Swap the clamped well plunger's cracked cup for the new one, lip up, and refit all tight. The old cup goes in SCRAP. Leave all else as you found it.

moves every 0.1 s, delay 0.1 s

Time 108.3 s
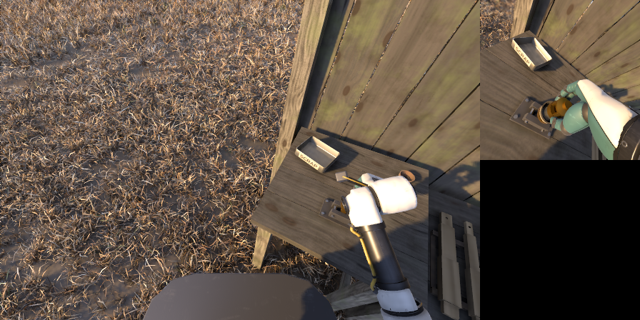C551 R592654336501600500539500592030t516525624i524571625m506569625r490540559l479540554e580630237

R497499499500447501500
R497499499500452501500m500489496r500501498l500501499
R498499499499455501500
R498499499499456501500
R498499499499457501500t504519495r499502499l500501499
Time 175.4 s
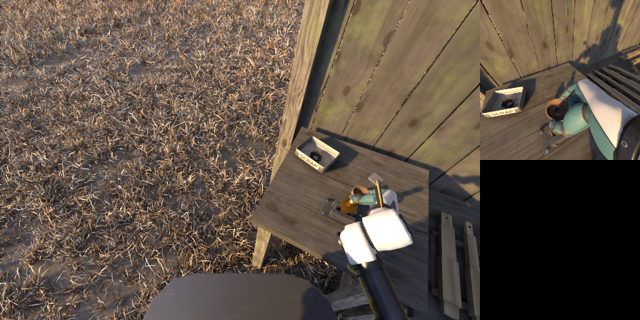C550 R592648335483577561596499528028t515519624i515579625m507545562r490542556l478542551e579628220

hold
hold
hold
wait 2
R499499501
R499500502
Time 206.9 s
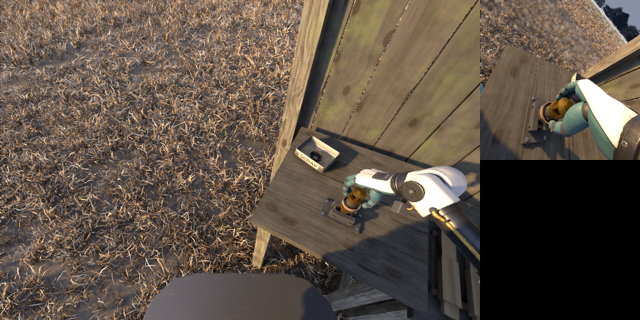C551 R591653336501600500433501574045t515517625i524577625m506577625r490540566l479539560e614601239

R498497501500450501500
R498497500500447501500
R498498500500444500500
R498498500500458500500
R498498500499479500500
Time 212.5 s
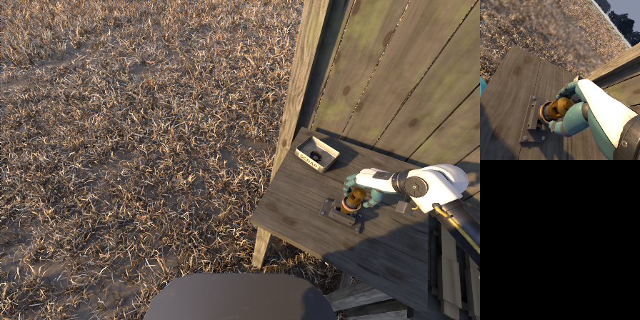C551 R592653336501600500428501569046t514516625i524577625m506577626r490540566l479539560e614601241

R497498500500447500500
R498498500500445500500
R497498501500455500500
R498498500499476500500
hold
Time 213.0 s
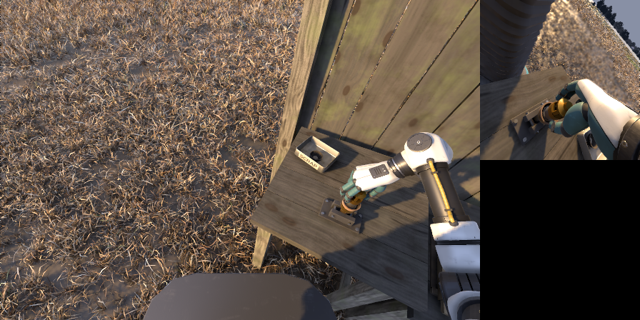C551 R591653336500600501400500491046t514516625i524577625m506577626r490540566l479539560e600612264

hold
hold
hold
Rt501502500i499499500m500498500
Rt501506500i499495500m500495500
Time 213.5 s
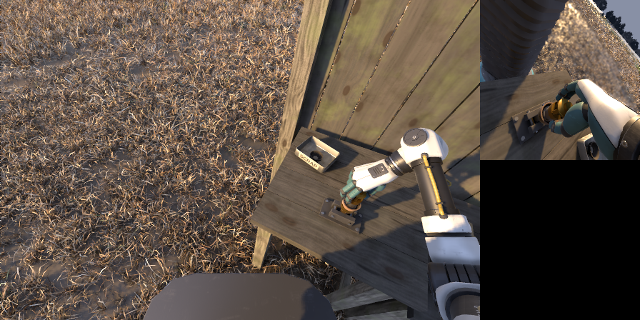C551 R591653336500600500401500486046t514516625i524577625m506577626r490540566l479539560e598612266

R499499500500501500500i500495500m500495500
R499499500500502500500t500505500i500495500m500494500
R499499499500503500500t500500499i500495500m500494500
Ri500495500m500494500
R499499499500506500500t500506499i500499500m500498499
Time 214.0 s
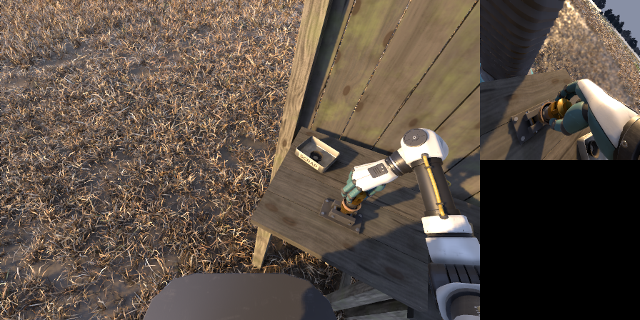C551 R591653336500600500401500488034t515521625i524571625m506570626r490540566l479539560e599612266

R500499500500523499500t501516498i499497499m500495498r500500498l500500498
R501499499500543499500t502523495i499493498m500492496r500500497l501500497
R500499499501553500500t502522494i499491497m500490496
R499499499501553500500i499489498m499488496r500500497l501501497
R499498499501550500500t502519495r500500497
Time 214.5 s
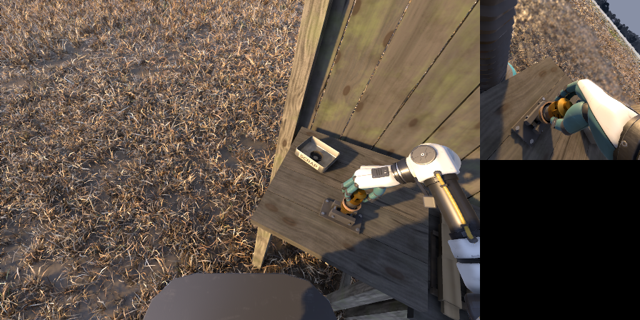C551 R592653336501600500406501535031t515525624i524571625m506571625r490540563l479539557e608607251

R499498500501547500500r500500497l500500498
R498498500501544500500i498489497r500500497l500500498
R498498501501544500500
R499498500501546500500r500501497l500501498
R499498501501548500500
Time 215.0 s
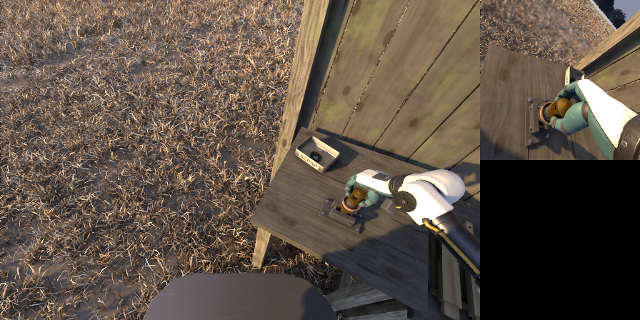C551 R591653336500600500460500592030t515524624i524570625m506570626r491540559l479540553e613603235

R499498501500551500500
R500498501500554499500r499501499l500501499
R500498501500556499500
R500498500500557499500
R500498500500559499500m500489496r500502499
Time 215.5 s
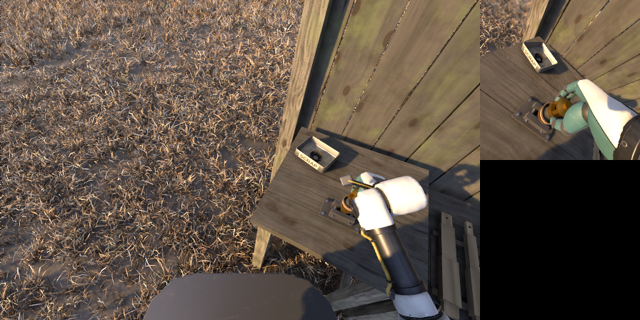C551 R591653336499600501545500589031t516524624i524570625m506570626r490542557l478541551e582629237

R500498500499561499500
R500498500499561499500
R500498500499559499500
R500498500500541499500
R500498499500520499500
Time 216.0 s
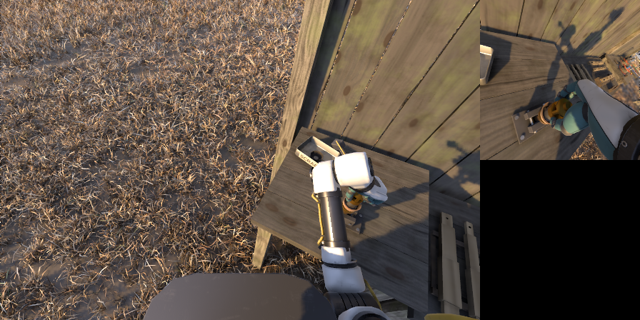C551 R592653336500600500600500508031t516524624i524570625m506569626r490543556l478542551e555634260

hold
hold
R500498499500497500500t502517495i499492498m500491496
R500498499500491500500t500507499i499497500m500496499
R500498499500472500500t500499500i500501500m500501500
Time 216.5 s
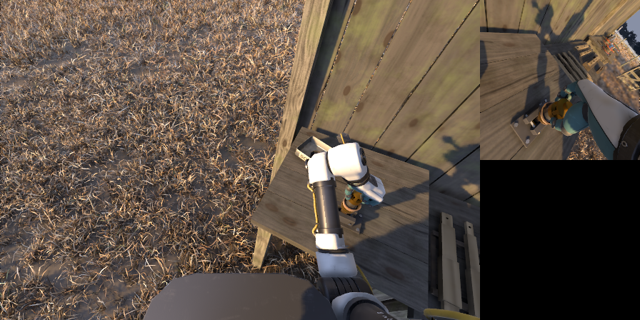C551 R592653336500600500600500491031t515523624i524569625m506569625r490543556l478542551e553633264

R500498499500453500500t499498500i500503500m500503500
R500498499500441499500t499496500i500505500m500505500
R500498499501439499500t498495500i500505500m500507500r500498504l500499502
R499498499501440500500i500504500m500505500r500499503l500498505
R498498500500441500500t500499500r500498506l500499504
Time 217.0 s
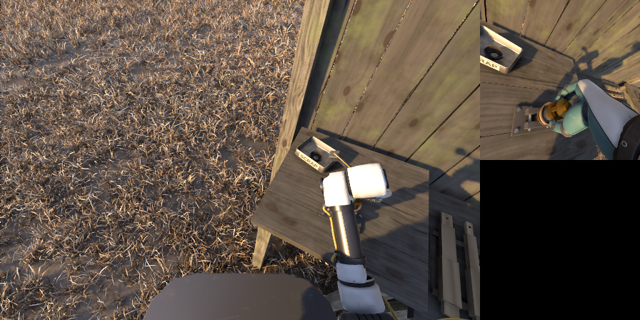C551 R592653336501600500579500561041t515518625i524574625m506575626r490543557l478541552e566635247

R497498500500442500500r500499504
R497499500500443501500r500500504l501500502
R497499500500447501500r500500502
R498498500500450501500r500500502l500500502
R498498501500454501500r500500502l500500502
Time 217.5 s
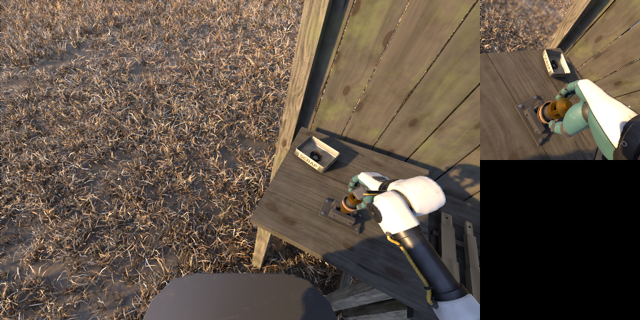C550 R592653336501600500495500600045t515517625i524576625m506577625r490541564l479540557e604613233

R499498501500456501500r500500502
R499498501500456501500r500499501
R499498501500456501500r500499501l501499501
R498498501500453501500
R498498500500451500500
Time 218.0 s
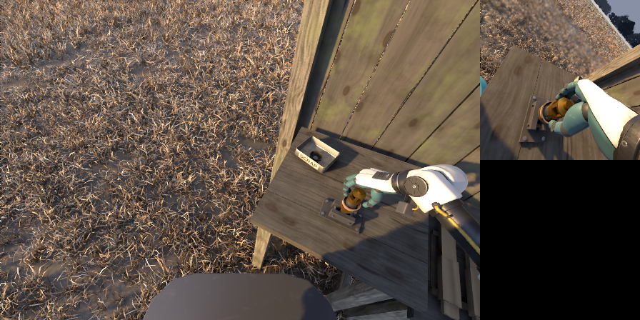C551 R592653336501600500427501568045t515517625i524576625m506577625r490540566l479539559e614601242

R498498500500446500500
R498498500500445500500
R497498501499457500500
R498498500499478500500
hold
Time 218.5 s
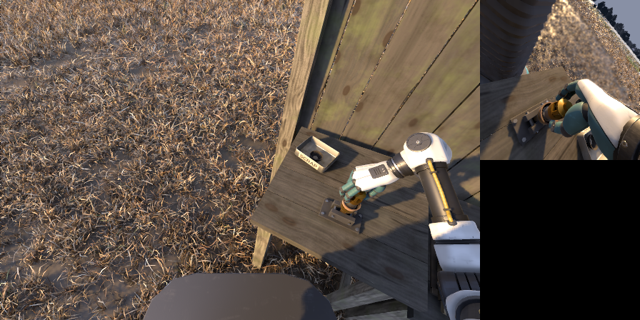C551 R591653336499600501400500491045t515517625i524576625m506577625r490540566l479539560e600612264

hold
hold
hold
R499499500500501499500t500503500i500498500m501497500
R499499500500502499500t500505500i500495500m501495500
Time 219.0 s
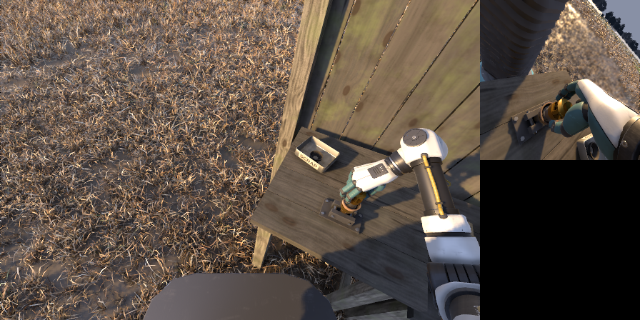C551 R591653336500600500401500485045t515517625i524576625m506577625r490540566l479539560e598612266

Rt500505500m500495500
R500498499500502500500t500505500i500495500m500495500
R499498499500502500500t500500499i500495500m500495500
R499499499500506500500t500499500i500499500m500498500
R499499499500524500500t501509498i499497499m500497498r500500499l500500499
